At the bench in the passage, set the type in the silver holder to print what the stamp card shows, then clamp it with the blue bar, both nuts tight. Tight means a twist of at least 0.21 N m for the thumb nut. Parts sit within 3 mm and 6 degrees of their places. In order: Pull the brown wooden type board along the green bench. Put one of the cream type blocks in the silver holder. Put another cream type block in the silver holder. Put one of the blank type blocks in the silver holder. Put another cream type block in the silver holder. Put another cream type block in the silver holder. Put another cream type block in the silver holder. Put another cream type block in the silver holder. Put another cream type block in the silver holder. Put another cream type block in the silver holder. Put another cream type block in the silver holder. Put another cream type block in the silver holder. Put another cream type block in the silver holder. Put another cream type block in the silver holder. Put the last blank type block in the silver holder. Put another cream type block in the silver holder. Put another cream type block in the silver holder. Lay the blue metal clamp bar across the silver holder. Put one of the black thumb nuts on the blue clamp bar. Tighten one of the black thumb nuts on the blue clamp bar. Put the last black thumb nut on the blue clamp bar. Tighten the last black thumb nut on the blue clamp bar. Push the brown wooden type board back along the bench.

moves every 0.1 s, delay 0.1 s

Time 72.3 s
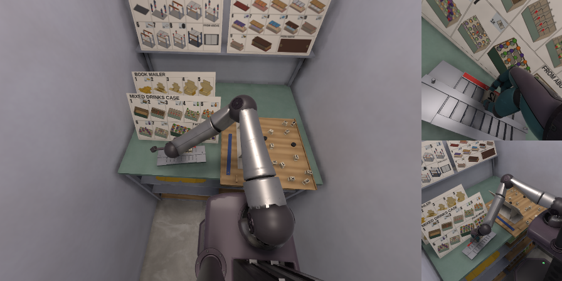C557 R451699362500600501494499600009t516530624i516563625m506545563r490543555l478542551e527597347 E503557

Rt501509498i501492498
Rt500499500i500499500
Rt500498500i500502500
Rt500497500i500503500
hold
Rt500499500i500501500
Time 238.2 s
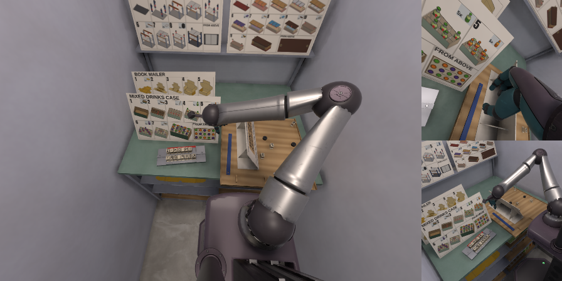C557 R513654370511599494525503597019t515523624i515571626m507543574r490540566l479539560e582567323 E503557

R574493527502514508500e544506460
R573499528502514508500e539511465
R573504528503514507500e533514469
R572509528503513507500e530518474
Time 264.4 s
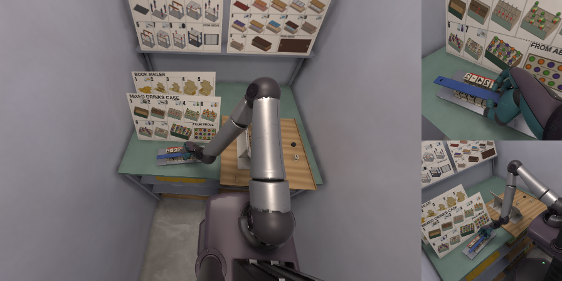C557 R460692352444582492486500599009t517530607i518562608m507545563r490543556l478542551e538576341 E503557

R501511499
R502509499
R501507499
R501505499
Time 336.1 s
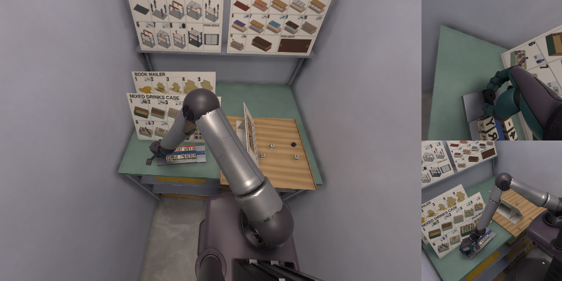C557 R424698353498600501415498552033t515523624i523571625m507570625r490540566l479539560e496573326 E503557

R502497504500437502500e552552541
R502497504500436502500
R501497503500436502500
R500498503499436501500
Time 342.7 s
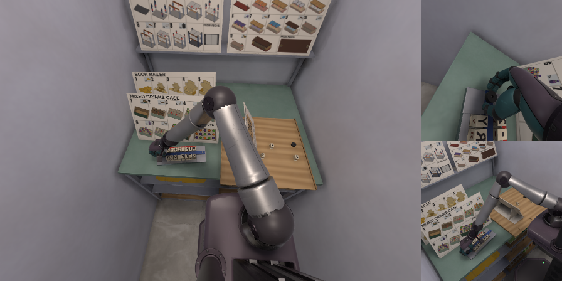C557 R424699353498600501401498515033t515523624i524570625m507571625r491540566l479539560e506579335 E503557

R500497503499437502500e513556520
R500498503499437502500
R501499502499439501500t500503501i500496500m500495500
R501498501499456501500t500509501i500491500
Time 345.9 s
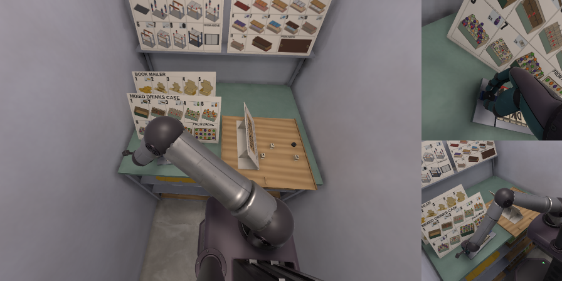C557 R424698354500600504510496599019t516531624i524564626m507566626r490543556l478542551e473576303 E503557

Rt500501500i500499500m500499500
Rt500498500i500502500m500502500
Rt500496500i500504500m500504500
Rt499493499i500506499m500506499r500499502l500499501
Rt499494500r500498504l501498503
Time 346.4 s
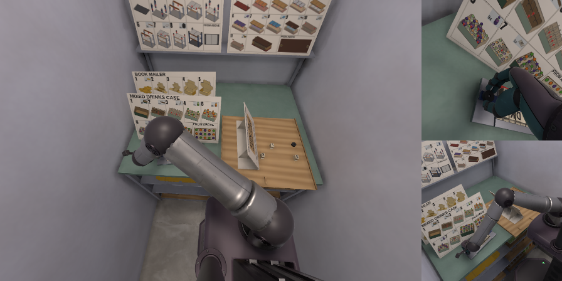C557 R424698354500600504510496599025t516528624i525567626m507568626r490543556l478542551e472576303 E503557

Rt499497500i499503500m500501500r500496505l501498506
Ri499500500r500498506
R501500499500492500500r500500504l500500503
R501499501500476500500m499499500r500501503l500500502
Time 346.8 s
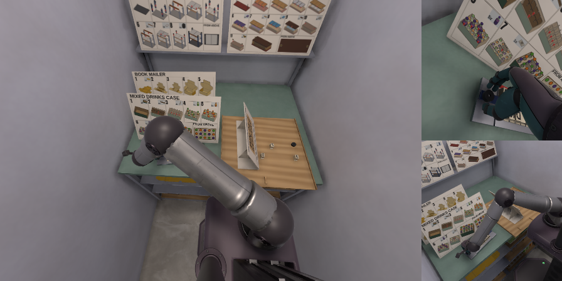C557 R424698354500600503510497599034t515523624i524571625m507572626r490540561l479540556e472576303 E503557

R502499501500464500500r500500502l500500502
R502498500500461501500r500500502e503487493
R503499498500463500500r500500502
R503500497500464500500e518493519
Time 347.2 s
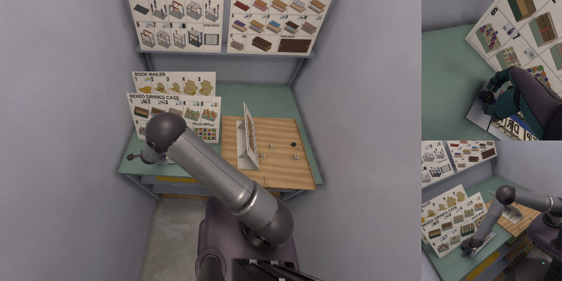C557 R423698355499600504476496597033t515523624i524570625m506571626r490540565l478540559e474572303 E503557

R503501497499464500500e540498549
R503499500499464501500t500503500i500497500m500496499
R501497501500473501500t500510500i500491500m500494499
R500497500501484501500t500506500i500496500m500495500
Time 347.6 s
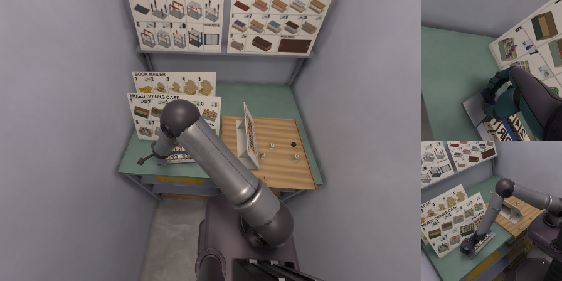C557 R424699354499600502437497577032t515523624i524570625m506570625r490540566l478540559e484571314 E503557

Rt500504500i500501500m500496500
R500498498500499501500t500499500i500499499m500501500
Rt501508498i499493499m500497499r500500499
Rt502516495i499489498m500493497r500500497l500500497
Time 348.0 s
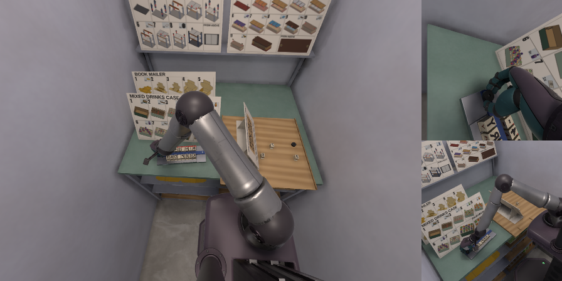C557 R424698354498600503426496568024t515529624i524568625m506566625r490540566l478540559e490571320 E503557

Rt502513496i499491498m500494497l501500497
Rt502515495i499491497m500493497r500500497
R500499499500508500500t502518494i498490497m500492497r500500497l501501498
R500499499500519500500l500500498e473498473
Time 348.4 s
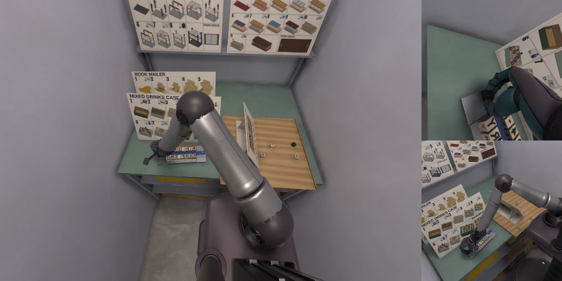C557 R424698354497600502427496568020t515531624i524565625m506565625r490540563l479540556e490571320 E503557

R500498498500528500500t502518494r500500497l500500498
R500498499500530500500t504521493i498488497m500490497r500500497l500500498
R500498499501523500500t505524491i498487496m500488495l500501498
R501499499501513500500t506525491r500501497l500501498
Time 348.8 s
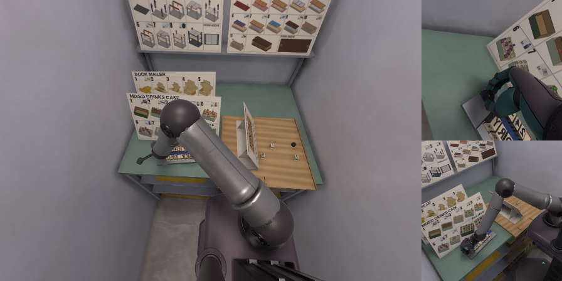C557 R424698354498600502447497585019t513531624i524564625m506565625r490540559l479540554e480570309 E503557

Rl500501498
Rt507525490
Rr499501499l500501499
R501499499500501500500
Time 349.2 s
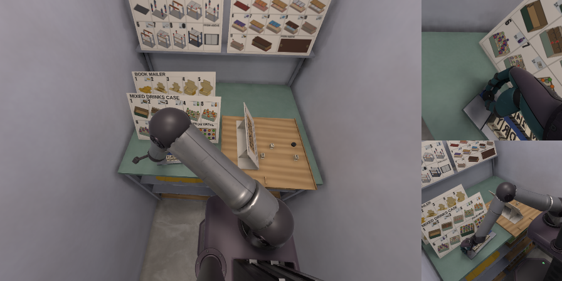C557 R424698354498600503457496590019t512531624i525564625m506565625r490541557l478541551e477571305 E503557

R500498500500509500500
R500498500500519500500t508525491i497487496r500502499
R500498500500527500500
R500499499500530500500
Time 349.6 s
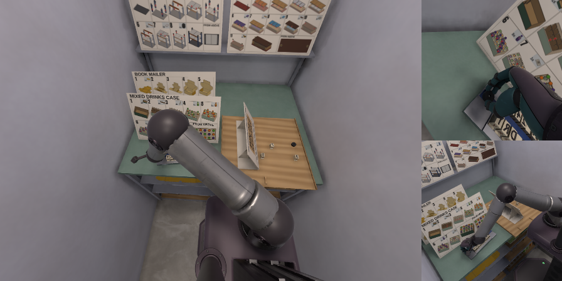C557 R424698354498600503466497594019t513531624i525564625m506565625r490542556l478542551e475571303 E503557

R501499499500523500500
R501499499500513500500
hold
hold
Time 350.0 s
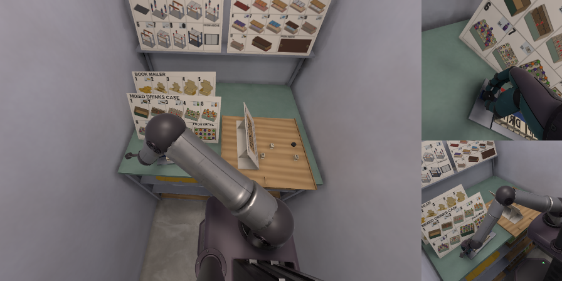C557 R424698354499600503493497600019t512531624i524564625m506565625r490543556l478542551e474574303 E503557

Rt509525491
R501499499500502500500t510527489i497487495m499488495
R501499500500509500500t510531486i497484494m499485494
R501499500500519500500t510532486
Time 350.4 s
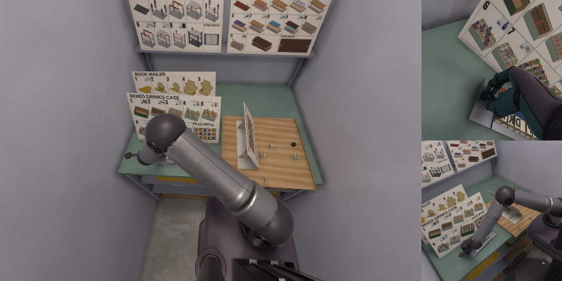C557 R424698354499600503494497600019t513531624i524564625m506565625r490543556l478542551e474574303 E503557

R501498500500527500500
R501499499500529499500
R501499499500522499500
R501499499500513499500
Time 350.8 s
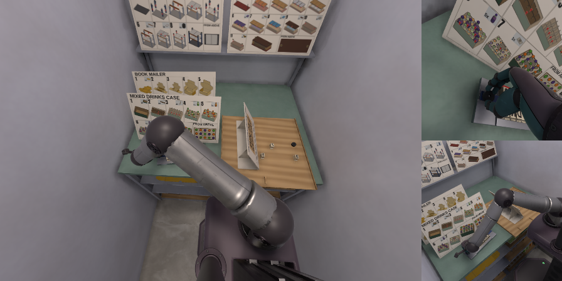C557 R424698354500600503520497598018t512531624i525563625m506565625r490543556l478542551e472578305 E503557

R502499499500505500500t512532486i496484494m500485493
hold
hold
R502499499500509500500t514532486m499484493
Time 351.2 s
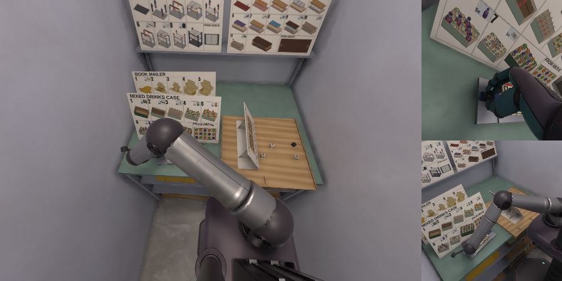C557 R424698354501600503530497595018t511531623i525563625m506565625r490543556l478542551e472580305 E503557

R501499499500517500500
R501499499500523500500e492517499
R501499499500522500500
R501499499500516500500
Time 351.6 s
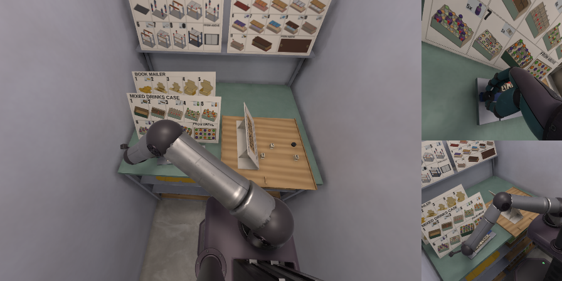C557 R424698354501600503544497590019t512531624i524563625m506565625r490543556l478542551e471583305 E503557

Rt516533485
hold
hold
R501499499500508500500
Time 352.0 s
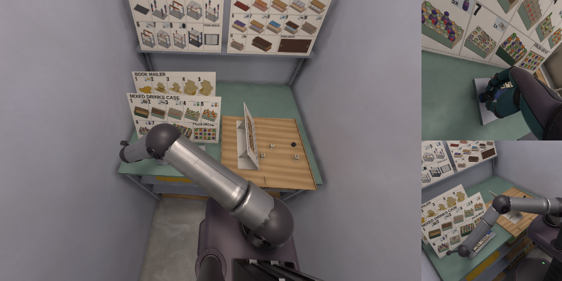C557 R424698354502600503555497583019t511531623i524563625m507565625r490543556l478542551e469586305 E503557

R501499499500513500500
R501499499500513500500t518533484i497483493
hold
hold
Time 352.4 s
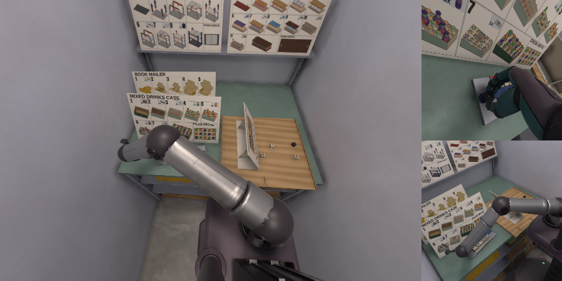C557 R423698354502600502563497577019t510531623i524563625m507565625r490543556l478542551e469588306 E503557

hold
Rt513525490i497487495m499488494
Rt505509498i499495499m500496499
Rt500499500i500501500m500501500
Rt500497500i500503500m500503500
Rt501495500i500505500m500505500
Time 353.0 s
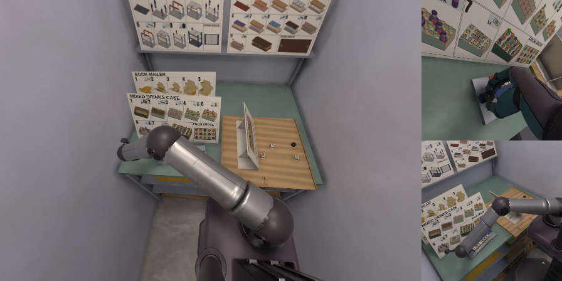C557 R423698354502600502565497576020t509530624i526564625m507566625r490543556l478542551e469589306 E503557

Rt504492500i499507500m500507500r500498504l500498504
Rt505494501i499504500m500503500l500499503
Rt504497501i499502500r500498507l501498505
R502498499m500498500r500499504l500500503
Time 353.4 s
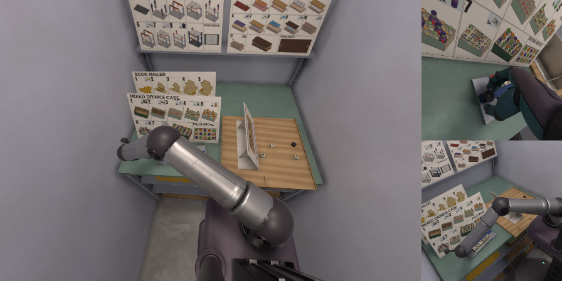C557 R423698354502600502565497576034t513523624i525571625m507573625r490542559l478541553e469589306 E503557

R502493499i499500500r500500504l500500503
R502485499r500500502l500500502
R503472500500501500500r500500502
R509460501500503500500r500500502l501500501
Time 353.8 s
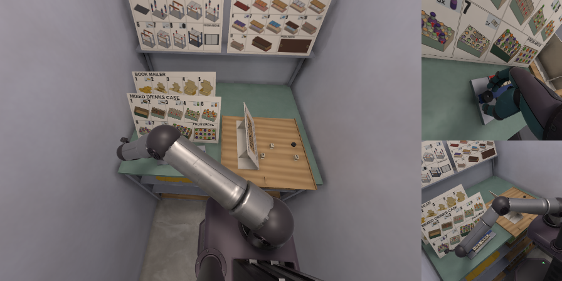C557 R424696354502600502565497576034t515522624i524571625m507571625r490541564l478540557e469587306 E503557

R524451504500506500500l501500501e519460499
R540447507500509500500r500499501e527452500
R555450509500511500500l500499501e533449501
R564456510500512500500e538451503
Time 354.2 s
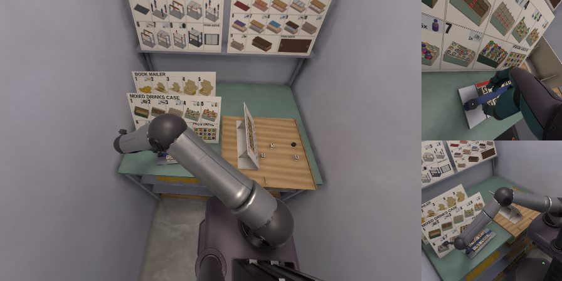C557 R430681356502600502570497572034t515522624i524571625m507571625r490541566l479540559e475574306 E503557

R570463511499512500500e540456502
R572468511499511500500e540460501
R573471511499511500500e540464499
R574473511499511500500e540467497
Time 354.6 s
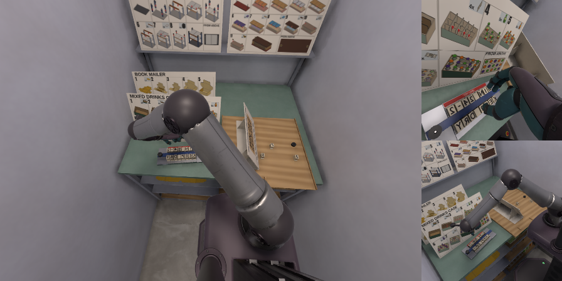C557 R453667360502600502579498561034t515522624i524571625m507571625r490540566l478539559e489557306 E503557

R575475510500511500500
R576476510500511500500
R576478509500511500500
R577479508500510500500
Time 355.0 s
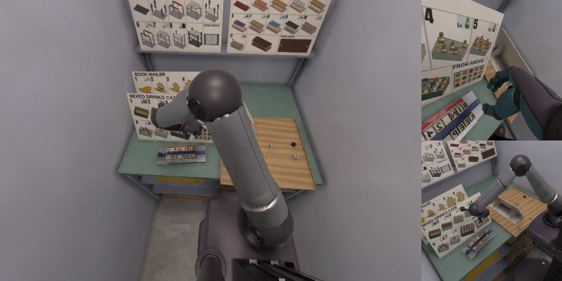C557 R479659364501600501586499550034t515522624i524571625m507571625r490540566l478539559e503546305 E503557

R577482507500510500500e533481489
R577483506500510500500e530483488
R578487505500509500500e528486490
R578490504500509500500e527489492
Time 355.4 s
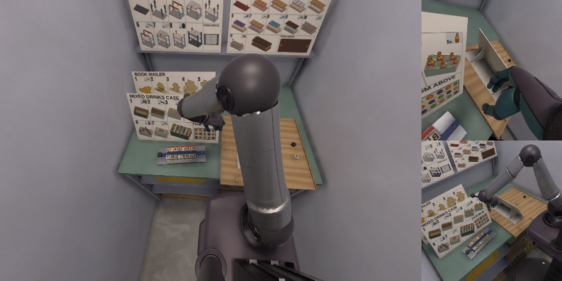C557 R505652368501600501592499539034t515522624i524571625m507571625r490540566l478539559e516539302 E503557

R579495503500508500500e524492495
R579499503500508500500
R579504503500507499500
R579510502500506499500
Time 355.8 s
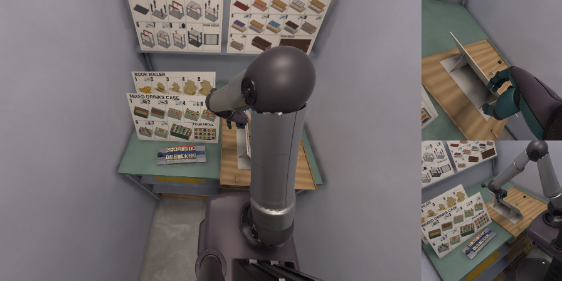C557 R532650370500600501596500530034t515522624i524571625m507571625r490540566l478539559e525535299 E503557

R577515502501506499500
R576520502501505499500
R575524502501505499500e516514526
R574528503500504499500e516518530
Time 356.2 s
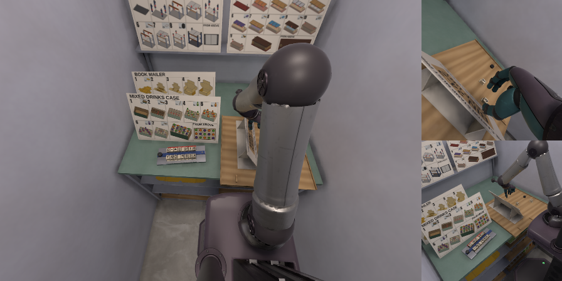C557 R560655371501600501597499522034t515522624i524571625m507571625r490540566l478539559e532537304 E503557

R572531504500504499500e518522534
R571533504500504499500e522526536
R570535504501504499500e525530536
R569537504501504499500e528534536
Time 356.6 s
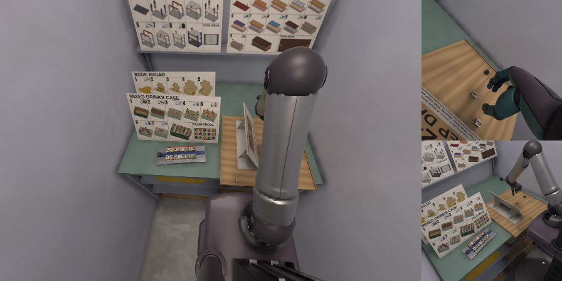C557 R585665373502600500598498518034t515522624i524571625m507571625r490540566l478539559e538544315 E503557

R567538504501504499500e531537534
R566539505501504499500e534540532
R560537505501504499500e534540527
R553534504501504499500e532538522
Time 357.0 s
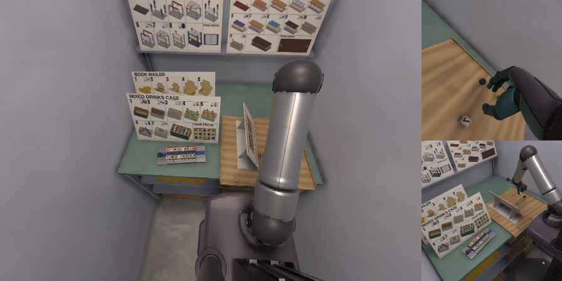C557 R609679375503600500599497512034t515522624i524571625m507571625r490540566l478539559e549556327 E503557

R543529503501504500500e527533516
R533524503500504500500e522528512
R522517502500504499500e516522509
R513511501500503499500e510514506
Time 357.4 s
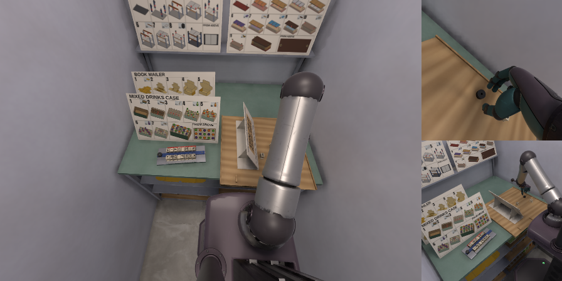C557 R625690376502600500600498508034t515522624i524571625m507571625r490540566l478539559e560568333 E503557

R506506500
R502502500501501500500
hold
hold
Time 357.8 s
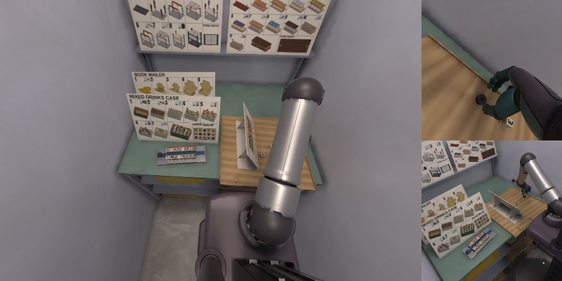C557 R629693377503600500600497505034t515522624i524571625m507571625r490540566l478539559e563572335 E503557

hold
hold
R499499499
hold
hold
R499500499
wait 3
R500507499
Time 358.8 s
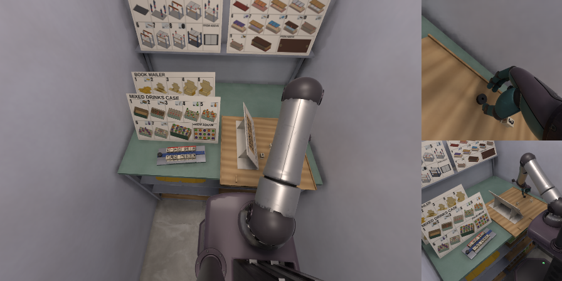C557 R628694377503600500600497504034t515522624i524571625m507571625r490540566l478539559e562572335 E503557

R500515498
R500521498
R500521499
R500517499500500499500
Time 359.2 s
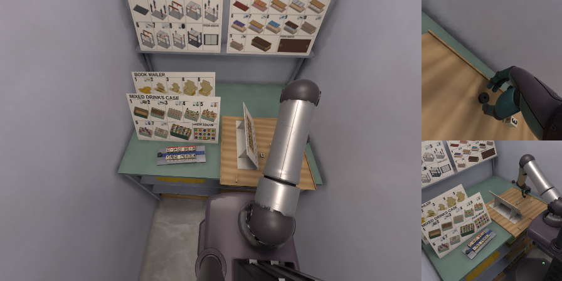C557 R628698377503600500600497505034t515522624i524571625m507571625r490540566l478539559e562575337 E503557

R500512499
R500507499
R499503499500500500500
hold
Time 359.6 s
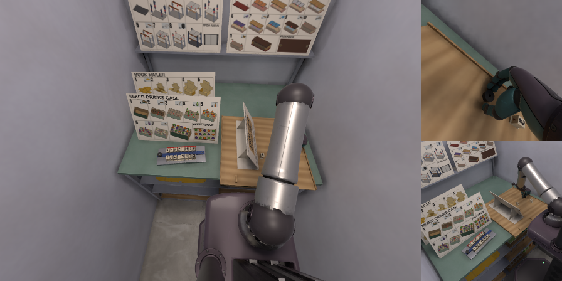C557 R629703377504600500600496505034t515522624i524571625m507571625r490540566l478539559e562580339 E503557

hold
R500501499
Rt500505500i500495500m500495500
Ri500490500
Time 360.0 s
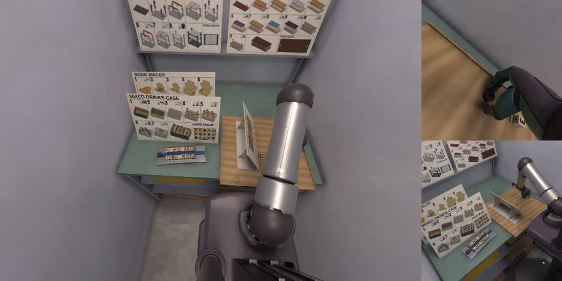C557 R629703377504600500600496505033t515523624i524571625m507571625r490540566l478539559e562580339 E503557

Ri500494500m500495500
Rt501506500i500496500m500495500
Rt501506500i500498500m500495500
Rt501502499i500499500m500499500
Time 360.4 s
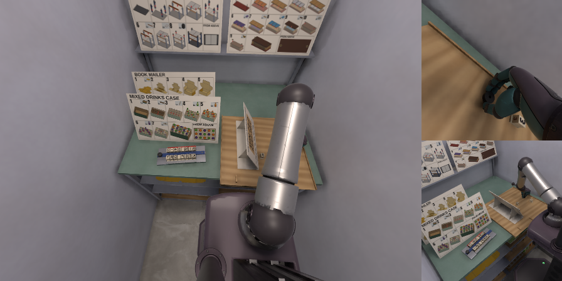C557 R629703377503600500600497505024t514525625i524563625m507564626r490540566l478539559e562579339 E503557

Rt501511497i499497499m500497498r500501499
Rt502519494i499493497m499493496r500500497l501500497
R500500499t503525492i499490496m499490495
R500496499t502523493i499490497m499490496r500500497
R500491499r500500497l501501498
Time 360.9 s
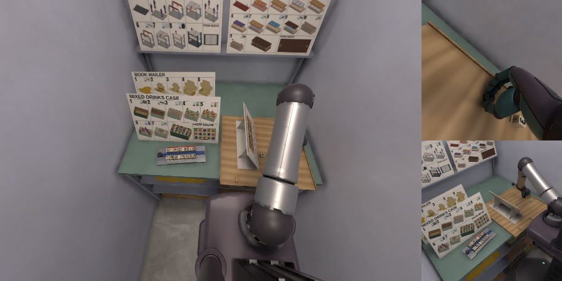C557 R629703377503600500600497505020t515528624i524562624m506563625r490540563l479539557e562580339 E503557

R500483499t501515496i499494498m500493497r500500497l501501498e498488495
R500478499r500500497l500500498e499484492
R500475499r500500497l500500498e500482491
R500478499l500500498e501484491
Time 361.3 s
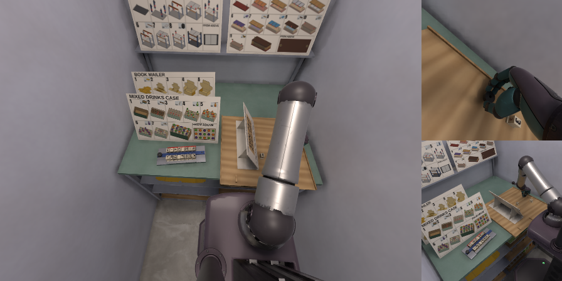C557 R629699377504600500600496505020t515528624i524562625m506564625r490540560l479540554e562576337 E503557

R500485499
Rr500501498l500501498
hold
R500499499
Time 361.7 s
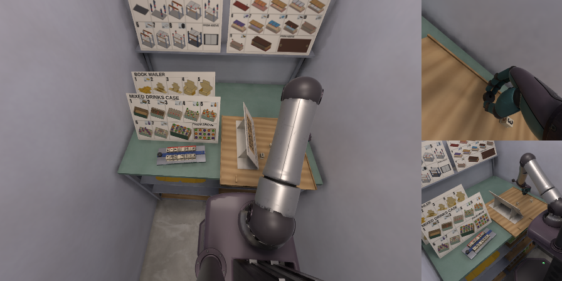C557 R629693377504600500600496505020t515528624i524562625m506564625r490540558l479540552e562571335 E503557

Rr499502499l500501499
hold
R499497499500497500500
R496493499500493500500
R489485499500485500500
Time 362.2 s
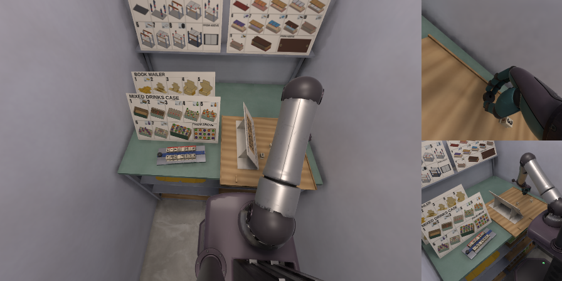C557 R628692377504600500600496506020t515528624i524562625m506564625r490542556l478542551e562571335 E503557

R480476497500479500500
R467465497499471500500
R456457496499467500500e447465485
R447453495499465500500t501516495i498493498r500501500e426471487
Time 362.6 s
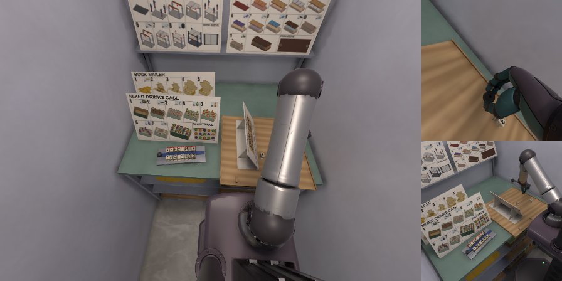C557 R621683376504600500594496533020t515528624i524562625m506564625r490542556l478542551e555563331 E503557

R442452494499465500500t501518495i498492498m500491497e418479485
R439454494499466500500t502521493i498491497m500490496e431477476
R438456494500466500500i498490497e452470464
R437459494500467500500m499489496e472464454
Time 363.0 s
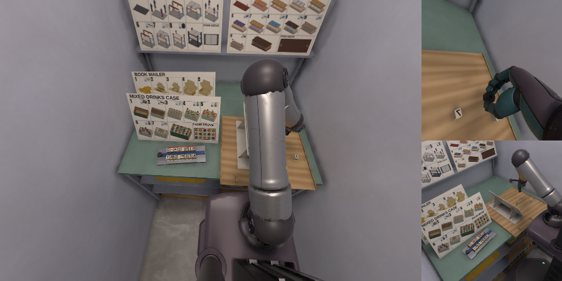C557 R601667375504600501572497569020t514528624i523562625m507564625r490543556l478542551e530554325 E503557

R435463494499468501500e484462449
R431469494499469501500e492464447
R429474494499470501500e496469449
R426482494499471501500
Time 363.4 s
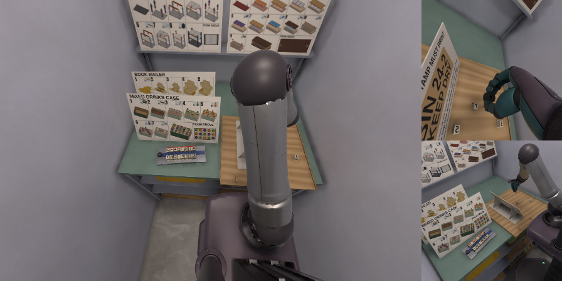C557 R577654373503600502541497591020t514528624i523562625m506564625r490543556l478542551e521541309 E503557

R425489494499472501500
R424498493499474501500
R424506491499476501500
R425513490499478500500t502518495m500490496
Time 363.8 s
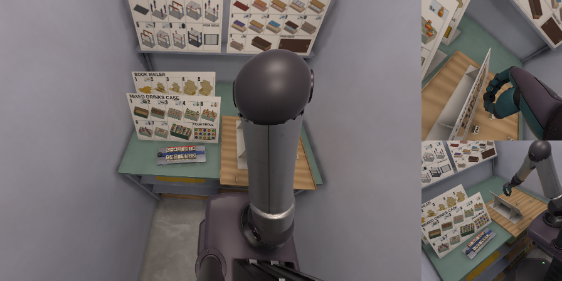C557 R550651371502600501508499600020t514529624i523562625m506564625r490543556l478542551e520534294 E503557

R426518489499479500500t501514497i500493498m500492497
R427523489499480500500
R429527488499480500500t501515496
R431532487500481500500
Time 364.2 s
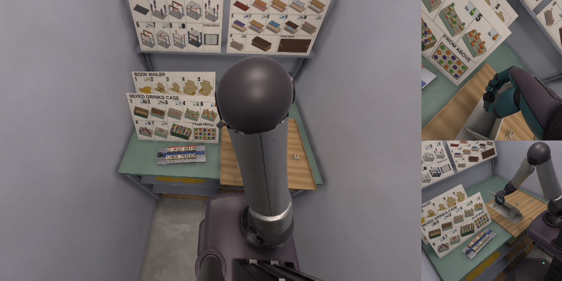C557 R524658367503600500483500598020t514528624i524562625m507564625r490543556l478542551e514535291 E503557

R433535487501480500500
R436539487501480500500t502517495i498493498m499491497
R441543488501479500500t502515496m499492497
R451545490501479500500t502517495m500491496
